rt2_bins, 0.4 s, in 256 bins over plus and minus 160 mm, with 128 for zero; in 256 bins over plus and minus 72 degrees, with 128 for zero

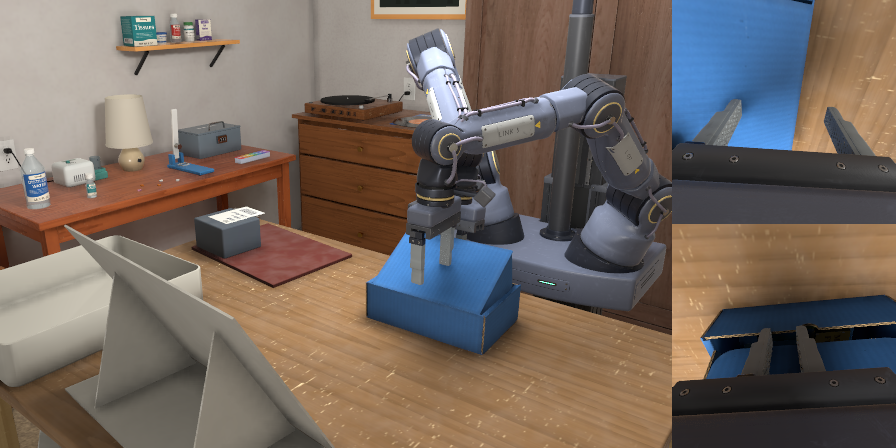R 462 -36 85, 14 1 -99, -5 100 0, 26. L 589 4 127, 0 -1 -100, 100 5 0, 91. Base. Camera 1479 532 570, -72 -61 -33, -64 77 -1

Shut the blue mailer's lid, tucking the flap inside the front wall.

0 121 127 134 128 128 128 195 123 128 112 128 128 128 43 128 128 128
